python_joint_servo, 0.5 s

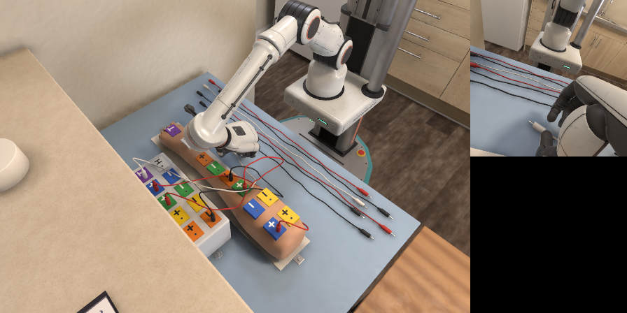R joints -7 44 68 -131 -135 73, 582 22 30, -3 -25 -97, -98 18 -1, 8, tips 25 46 155, 25 88 157, 8 62 105, -14 57 94, -31 55 85. Torso joints 361. Base. Camera 1013 553 860, -39 -48 -79, -74 67 -3
arm.servo_j([-0.124, 0.768, 1.191, -2.279, -2.359, 1.275])
arm.gripper.move(0.008)
arm.move_thumb(0.025, 0.046, 0.155)
arm.move_index(0.025, 0.088, 0.157)
arm.move_middle(0.008, 0.062, 0.105)
arm.move_ring(-0.014, 0.057, 0.094)
arm.move_little(-0.031, 0.055, 0.085)
torso.move(0.361)
base.move(0.000, 0.000, 0.000)

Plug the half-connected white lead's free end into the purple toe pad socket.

arm.servo_j([-0.082, 0.784, 1.242, -2.298, -2.243, 1.276])
arm.move_thumb(0.024, 0.046, 0.155)
arm.move_index(0.024, 0.088, 0.156)
arm.move_little(-0.030, 0.055, 0.085)
